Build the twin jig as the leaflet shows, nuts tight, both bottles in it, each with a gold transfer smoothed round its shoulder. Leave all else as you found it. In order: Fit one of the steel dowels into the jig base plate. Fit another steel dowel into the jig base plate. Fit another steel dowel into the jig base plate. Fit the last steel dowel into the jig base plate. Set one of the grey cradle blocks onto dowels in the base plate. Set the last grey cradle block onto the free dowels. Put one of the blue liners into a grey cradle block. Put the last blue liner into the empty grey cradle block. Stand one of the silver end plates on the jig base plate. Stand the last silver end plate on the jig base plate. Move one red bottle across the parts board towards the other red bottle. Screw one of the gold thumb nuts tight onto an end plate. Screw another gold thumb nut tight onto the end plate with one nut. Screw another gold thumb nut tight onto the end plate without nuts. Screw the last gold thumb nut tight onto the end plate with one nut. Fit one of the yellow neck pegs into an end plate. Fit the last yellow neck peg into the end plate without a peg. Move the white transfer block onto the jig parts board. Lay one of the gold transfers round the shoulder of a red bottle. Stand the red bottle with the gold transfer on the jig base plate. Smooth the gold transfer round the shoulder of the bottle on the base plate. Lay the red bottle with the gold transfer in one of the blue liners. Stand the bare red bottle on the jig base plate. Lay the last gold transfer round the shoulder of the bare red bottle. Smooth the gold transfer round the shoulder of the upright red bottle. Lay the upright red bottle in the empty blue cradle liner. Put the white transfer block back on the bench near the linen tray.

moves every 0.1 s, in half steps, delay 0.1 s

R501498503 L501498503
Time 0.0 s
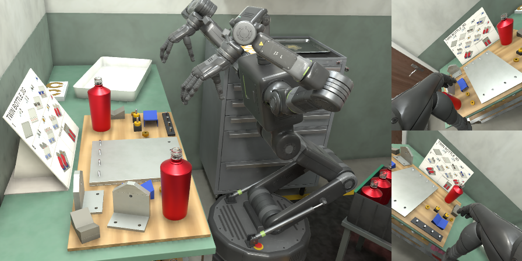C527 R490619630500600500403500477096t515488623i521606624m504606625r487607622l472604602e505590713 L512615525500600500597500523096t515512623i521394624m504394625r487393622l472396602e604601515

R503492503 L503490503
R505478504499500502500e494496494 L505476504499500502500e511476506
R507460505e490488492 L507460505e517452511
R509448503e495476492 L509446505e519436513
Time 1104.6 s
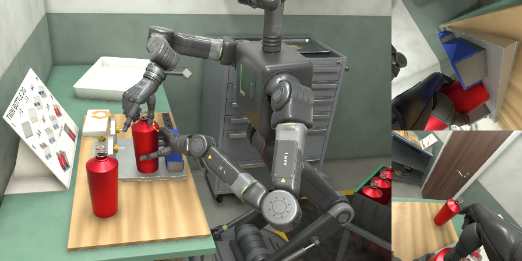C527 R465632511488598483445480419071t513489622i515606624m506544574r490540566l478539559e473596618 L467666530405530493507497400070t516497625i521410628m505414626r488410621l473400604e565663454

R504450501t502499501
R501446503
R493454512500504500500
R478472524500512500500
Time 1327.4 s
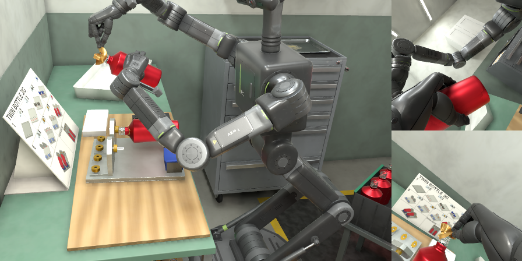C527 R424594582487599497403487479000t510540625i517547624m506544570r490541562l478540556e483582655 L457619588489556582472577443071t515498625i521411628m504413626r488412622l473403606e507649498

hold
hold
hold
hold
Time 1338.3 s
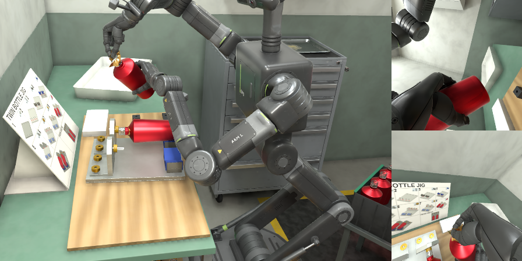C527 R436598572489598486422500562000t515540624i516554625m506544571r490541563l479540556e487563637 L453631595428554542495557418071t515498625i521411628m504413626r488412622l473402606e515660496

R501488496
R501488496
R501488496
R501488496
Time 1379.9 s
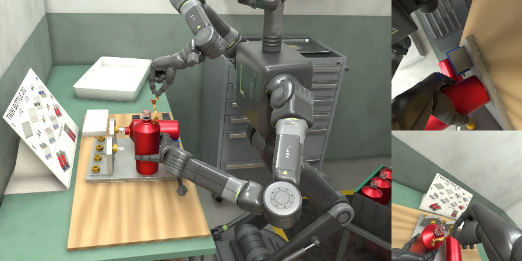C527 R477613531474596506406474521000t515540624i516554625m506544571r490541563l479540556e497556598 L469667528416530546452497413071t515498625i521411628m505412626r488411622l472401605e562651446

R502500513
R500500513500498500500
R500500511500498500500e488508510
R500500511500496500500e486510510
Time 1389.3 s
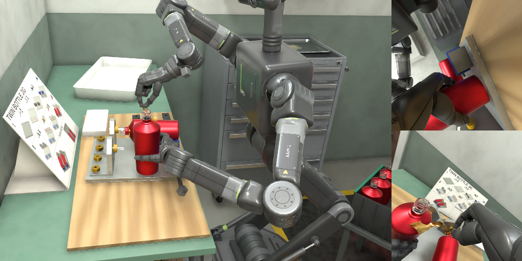C527 R464635553474597497404474489000t515540624i516554625m506544571r490541563l479540556e482569631 L469666528416530545452497413071t515498626i521411628m505412626r488411622l471400605e562651447

R492498497500506500500
R492498497500506500500
R492498499500504500500
R492498499499504502500 Ll500501500
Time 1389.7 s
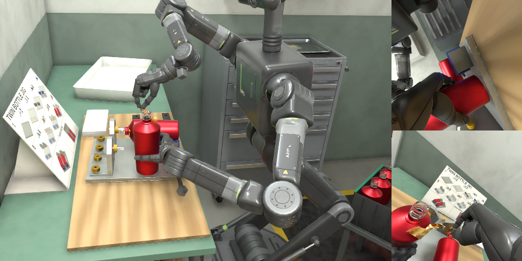C527 R462635552474597498404474493000t515540624i516554625m506544571r490541563l479540556e482570629 L469666528416530546452497413071t515498626i521411628m505412626r488411622l471400605e562651447

R492498497499506502500
R493498495500506500500
R493498495500504500500 Ll499502501
R493498495500504500500
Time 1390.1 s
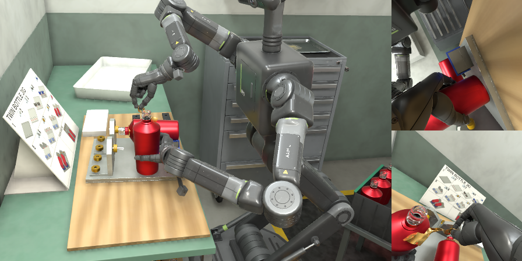C527 R460635551474597499404474496000t515540624i516554625m506544571r490541563l479540556e482570627 L469666528416530545452497413071t515498626i521411628m505412626r488411622l472401605e562651447

R495500496500504500500
R496500494500504500500
R494498494500504500500
R494498494500504500500
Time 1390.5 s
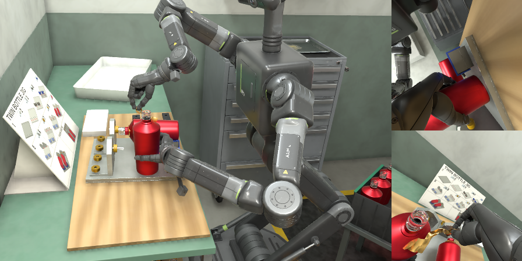C527 R458636549474597500403474499000t515540624i516554625m506544571r490541563l479540556e481571624 L469666528416530545452497413071t515498625i521411628m505412626r488411622l472402606e562651447

R493498495499504502500
R493498495499504502500
R493498495500504500500e503496486
R496498494500504500500
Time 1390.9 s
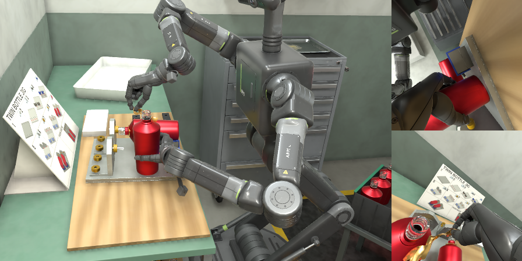C527 R456636548474597501403474502000t515540624i516554625m506544571r490541563l479540556e481571621 L469666528416530545452497413071t515498625i521411628m505412626r488411622l472402605e562651447

R496498494498506499500
R493500495
R493500495500504500500
R493498495499504502500
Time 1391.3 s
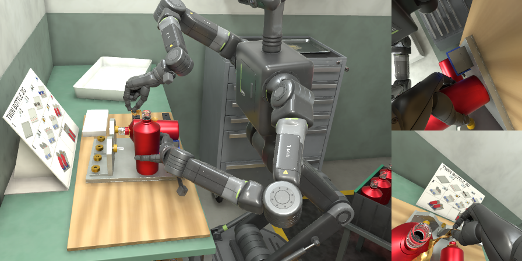C527 R455636546474597501403474505000t515540624i516554625m506544571r490541563l479540556e481571619 L469666528416530545452497413071t515498625i521411628m505412626r488411622l472402605e562651447

R495498496499504502500
hold
hold
hold
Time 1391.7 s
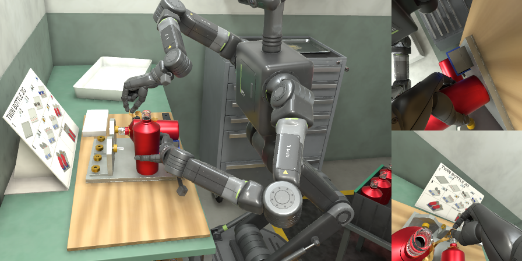C527 R454636545474596502404474507000t515540624i516554625m506544571r490541563l479540556e481571618 L469666528416530545452497413071t515498625i521411628m505412626r488411622l472402605e562651447

R502496501500500500500
hold
hold
R503498503
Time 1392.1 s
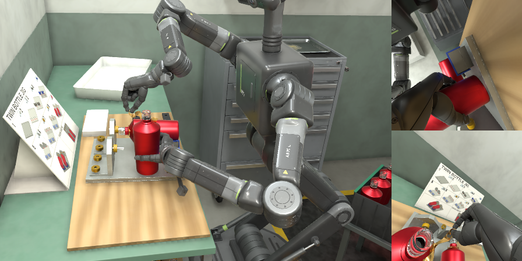C527 R454636545474597502404474507000t515540624i516554625m506544571r490541563l479540556e481571618 L469666528416530545452497413071t515498625i521411628m505412626r488411622l472402605e562651447

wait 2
R497498501
R496498499
R495498496
R495498496
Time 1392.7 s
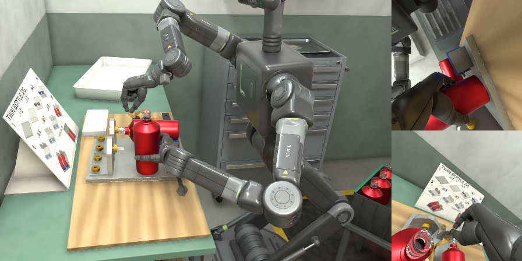C527 R453636545474597502404474507000t515540624i516554625m506544571r490541563l479540556e481572617 L469666528416530545452497413071t515498625i521411628m505412626r488411622l472402605e562651447

R494498498
R494498498
hold
hold
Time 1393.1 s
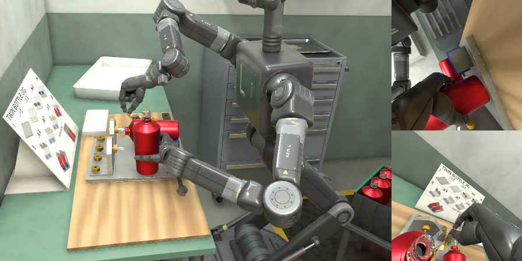C527 R452636543474597502404474507000t515540624i516554625m506544571r490541563l479540556e481572616 L469666528416530545452497413071t515498625i521411628m505412626r488411622l472402606e562651447

hold
hold
hold
R500498500
R497498497
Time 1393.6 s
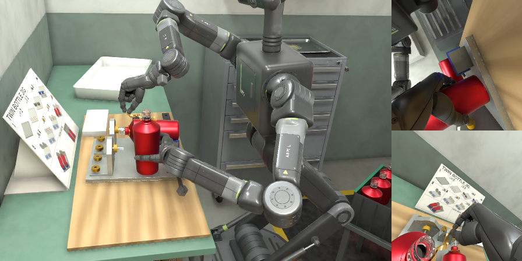C527 R452636543474597502404474507000t515540624i516554625m506544571r490541563l479540556e481572616 L469666528416530545452497413071t515498625i521411628m505412626r488411622l472402605e562651447

R497498497
R497498497
R497498497
R497498497
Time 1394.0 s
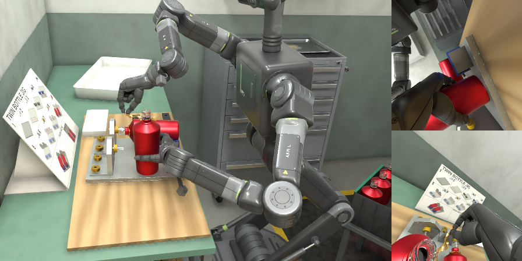C527 R451636542474597502404474507000t515540624i516554625m506544571r490541563l479540556e481573615 L469666528416530545452497413071t515498625i521411628m505412626r488411622l472402606e562651447

R499496497
R500496500
hold
hold
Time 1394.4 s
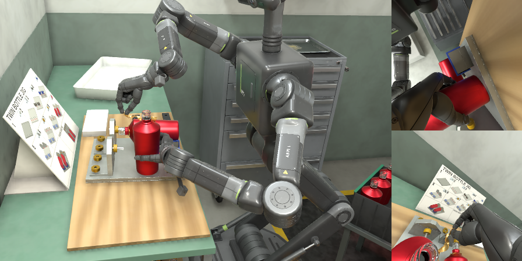C527 R450636541474597502404474507000t515540624i516554625m506544571r490541563l479540556e481573615 L469666528416530545452497413071t515498625i521411628m505412626r488411622l472402606e562651447

hold
R500498500
R499498497
R498498495
R498498495
R498498495
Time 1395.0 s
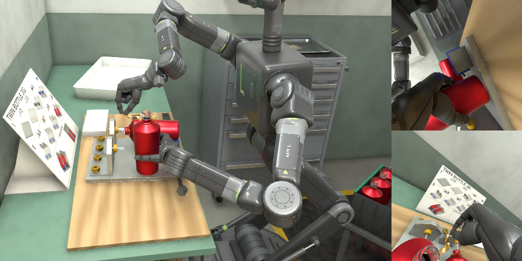C527 R449636540474597502404474507000t515540624i516554625m506544571r490541563l479540556e481573614 L469666528416530545452497413071t515498625i521411628m505412626r488411622l472402606e562651447

R498498495
hold
hold
hold
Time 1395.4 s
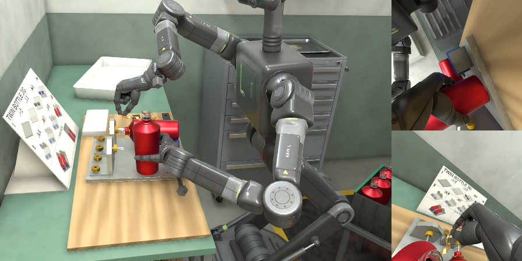C527 R449636539474597502404474507000t515540624i516554625m506544571r490541563l479540556e481574613 L469666528416530545452497413071t515498625i521411628m505412626r488411622l472402606e562651447

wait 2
R500496500 Li499522500r501505500l499500500
R499496497
R498498495
R498498493
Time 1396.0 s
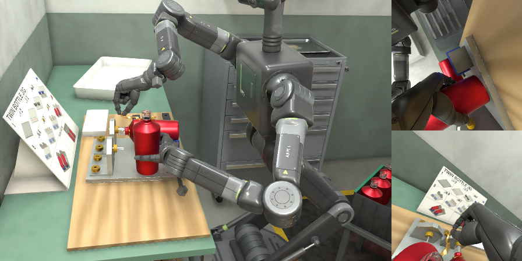C527 R448636538474597502404474507000t515540624i516554625m506544571r490541563l479540556e481574612 L469666528416530545452497413071t515498625i521411628m505412626r488411622l472401605e562651447

R498498493
R499498496
hold
hold
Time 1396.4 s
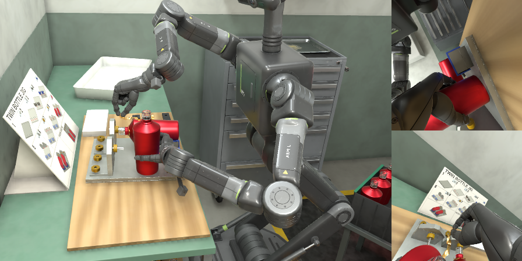C527 R448636537474597502404474507000t515540624i516554625m506544571r490541563l479540556e481574611 L469666528416530545452497413071t515498625i521411628m505412626r488411622l472401605e562651447

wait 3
R503492503
R505486504
R507482505e506488502
R508482503e508484501
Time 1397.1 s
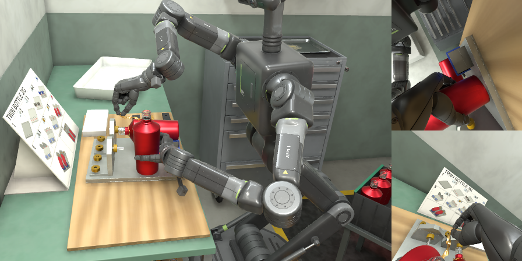C527 R448635537474596502404474507000t515540624i516554625m506544571r490541563l479540556e481573611 L469666528416530546452497413071t515498625i521411628m505412626r488411622l472401605e562651447

R508482503
R508482503
R507482505
R507482505
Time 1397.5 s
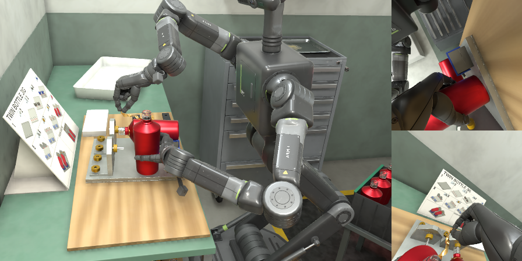C527 R449631537474596502404474507000t515540624i516554625m506544571r490541563l479540556e483571612 L469666528416530546452497413071t515498625i521411628m505412626r488411622l472401605e562651446

R507482505
R507484505
R507484505
R509484505
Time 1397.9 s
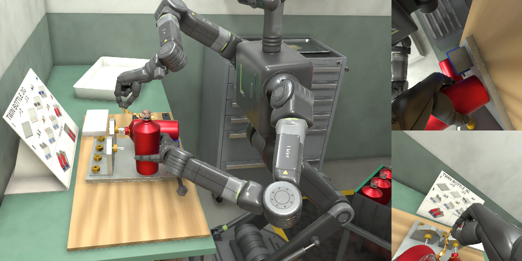C527 R450628538474597502404474507000t515540624i516554625m506544571r490541563l479540556e483569612 L469666528416530546452497413071t515498625i521411628m505412626r488411622l472401605e562651446

R509482505
R509482505
R509484505
R509486505
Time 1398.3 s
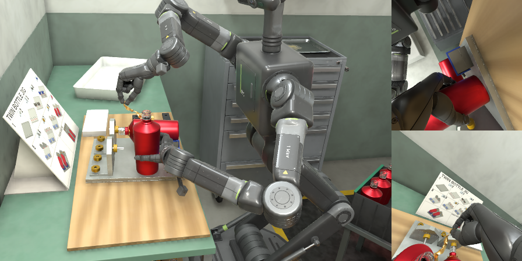C527 R452625538474597502404474507000t515540624i516554625m506544571r490541563l479540556e484568613 L469666528416530545452497413071t515498625i521411628m505412626r488411622l472401605e562651446

R509484505
R511484506
R511484506
R510486508
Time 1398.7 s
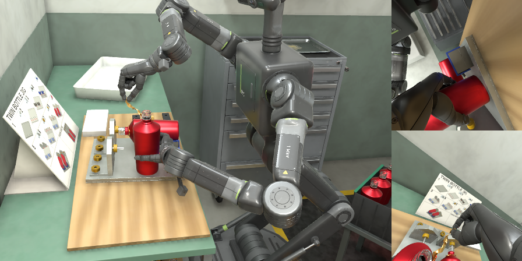C527 R453622539474596502404474507000t515540624i516554625m506544571r490541563l479540556e485566614 L469666528416530546452497413071t515498625i521411628m505412626r488411622l472401605e562651446

R510486508
R511484506
R509484505
R509484505
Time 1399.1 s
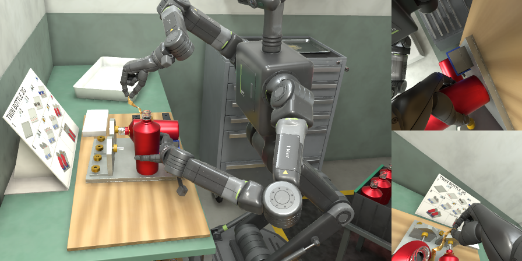C527 R455619539474596502404474507000t515540624i516554625m506544571r490541563l479540556e485565615 L469666528416530546452497413071t515498625i521411628m505412626r488411622l472401605e562651446

R511486506
R511484506
R511484506
R511484506e508488501
